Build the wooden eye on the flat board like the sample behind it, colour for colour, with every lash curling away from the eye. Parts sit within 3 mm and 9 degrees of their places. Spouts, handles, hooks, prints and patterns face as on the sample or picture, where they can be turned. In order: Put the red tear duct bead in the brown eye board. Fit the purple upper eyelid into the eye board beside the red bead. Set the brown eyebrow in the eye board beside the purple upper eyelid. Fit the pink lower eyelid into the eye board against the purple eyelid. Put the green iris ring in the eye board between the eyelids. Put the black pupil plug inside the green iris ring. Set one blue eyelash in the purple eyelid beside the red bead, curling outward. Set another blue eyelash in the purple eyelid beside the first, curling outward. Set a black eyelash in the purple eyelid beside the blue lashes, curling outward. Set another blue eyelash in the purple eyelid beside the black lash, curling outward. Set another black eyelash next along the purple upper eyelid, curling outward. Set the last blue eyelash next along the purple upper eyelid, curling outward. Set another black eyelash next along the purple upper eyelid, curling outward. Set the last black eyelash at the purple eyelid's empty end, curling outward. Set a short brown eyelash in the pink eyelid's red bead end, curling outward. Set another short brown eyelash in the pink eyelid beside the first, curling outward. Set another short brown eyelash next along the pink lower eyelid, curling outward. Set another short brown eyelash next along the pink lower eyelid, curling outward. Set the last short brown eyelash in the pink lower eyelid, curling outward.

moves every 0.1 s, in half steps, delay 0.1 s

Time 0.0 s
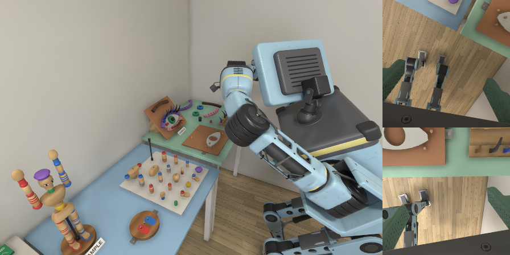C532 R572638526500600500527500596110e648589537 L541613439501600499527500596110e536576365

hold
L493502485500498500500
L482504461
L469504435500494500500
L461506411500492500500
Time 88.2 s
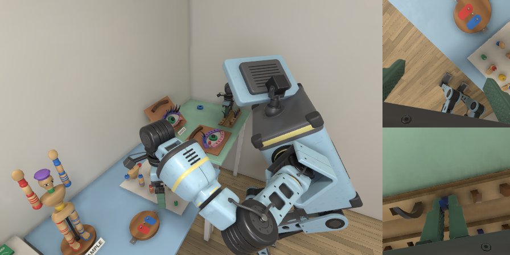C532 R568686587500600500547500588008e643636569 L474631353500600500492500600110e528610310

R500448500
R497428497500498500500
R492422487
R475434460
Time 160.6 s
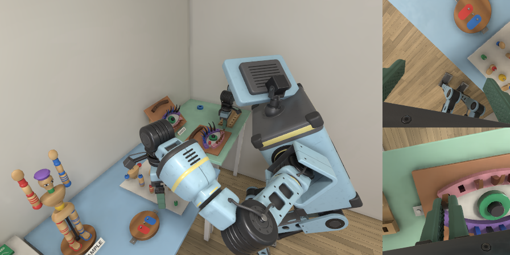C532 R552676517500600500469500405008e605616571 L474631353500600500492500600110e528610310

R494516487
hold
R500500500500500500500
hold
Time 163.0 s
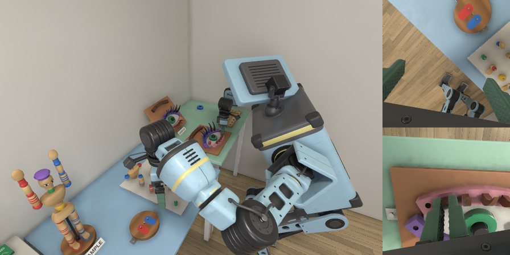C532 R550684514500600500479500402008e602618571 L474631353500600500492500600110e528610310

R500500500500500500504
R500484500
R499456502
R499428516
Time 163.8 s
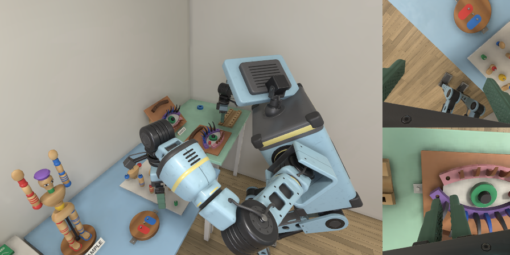C532 R549661528500600499479499402026e613613572 L474631353500600500492500600110e528610310

R491446602500500500540e530516504
R492456588501500498540e520508502
R493470565e508500501
R496482539
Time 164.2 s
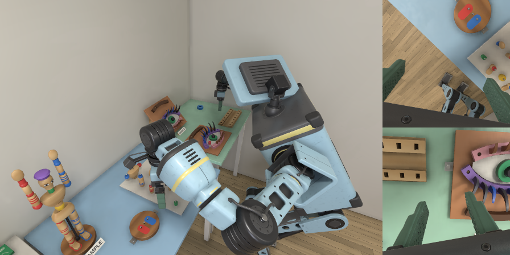C532 R547650547500600499479499402059e618615572 L474631353500600500492500600110e528610310

R499494516
hold
hold
hold
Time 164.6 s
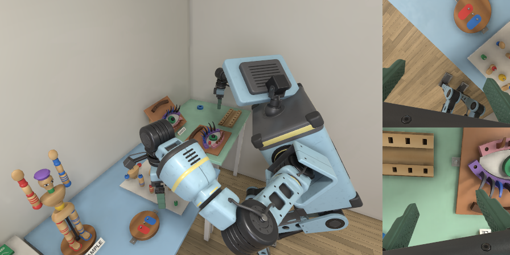C532 R547650549500600499479499402080e618615572 L474631353500600500492500600110e528610310

hold
hold
hold
hold
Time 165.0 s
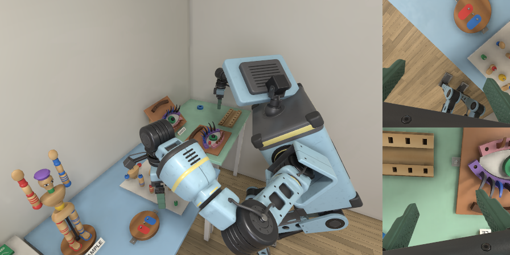C532 R547650549500600499479499402080e618615572 L474631353500600500492500600110e528610310

hold
hold
hold
hold
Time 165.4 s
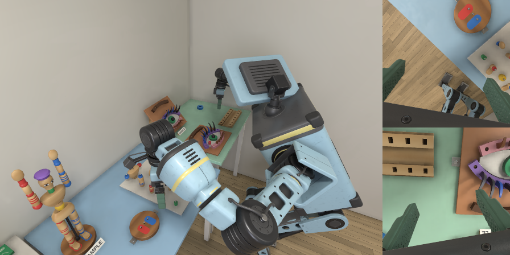C532 R547650549500600499479499402080e618615572 L474631353500600500492500600110e528610310

done
